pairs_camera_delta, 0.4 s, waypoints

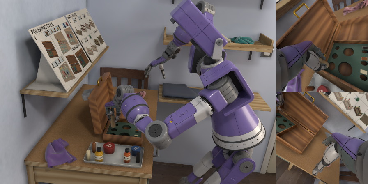R 113 -102 1760, -5 92 39, -100 -7 3, 96, tips 15 -12 123, 21 106 124, 4 106 125, -13 107 122. L -128 145 1424, -5 92 39, 66 32 -68, 16, tips 16 -30 124, 24 -58 125, 6 -65 125, -10 -43 56. Base. Camera 826, 5 -92 -39

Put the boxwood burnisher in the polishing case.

L: position x=+11 y=-29 z=+119 rotation rx=-0.4 ry=+15.3 rz=+6.5 grip=-14 thumb thumb_x=+0 thumb_y=-8 thumb_z=-2 index index_x=-1 index_y=+3 index_z=-1 middle middle_x=+0 middle_y=+6 middle_z=-2 ring ring_x=+0 ring_y=+0 ring_z=+0 | base forward=+0 left=+0 turn_left=+0.0
